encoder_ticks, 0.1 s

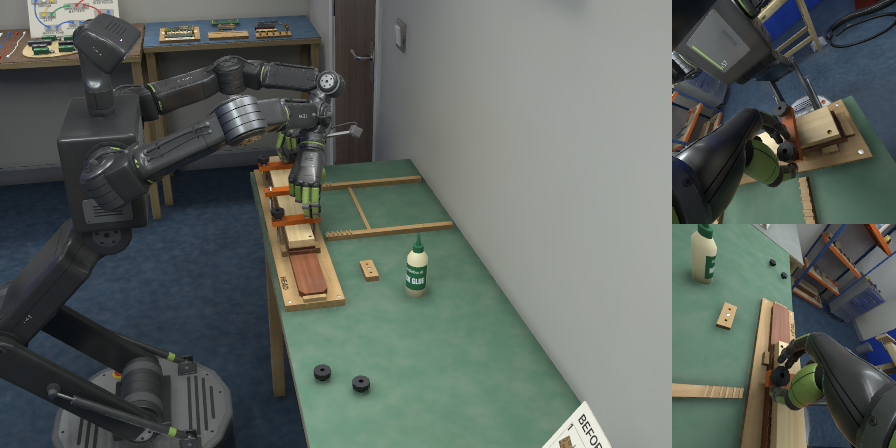R joints 118 12 -124 77 114 -107 163, 491 -164 104, 0 0 -100, -37 -93 0, 37, tips 15 21 124, 24 73 125, 6 73 125, -10 40 65, -22 40 59. L joints 101 20 -101 54 131 -115 -128, 495 159 104, 0 0 -100, 97 23 0, 37, tips 15 -21 124, 24 -73 125, 6 -73 125, -10 -41 65, -22 -40 58. Torso joints 336. Base. Camera 235 -1685 916, 17 86 -48, 98 -20 0
3388,2189,633,2927,3340,826,3900,37,15,21,124,24,73,125,6,73,125,-10,40,65,-22,40,59,3195,2275,894,2660,3538,743,594,37,15,-21,124,24,-73,125,6,-73,125,-10,-41,65,-22,-40,58,336,0,0,2048

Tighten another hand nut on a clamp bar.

3391,2192,635,2940,3328,831,3884,37,15,21,124,24,73,125,6,73,125,-10,40,66,-21,39,59,3194,2282,896,2663,3544,752,617,37,15,-20,124,24,-73,125,6,-73,125,-10,-41,66,-22,-40,59,336,0,0,2048
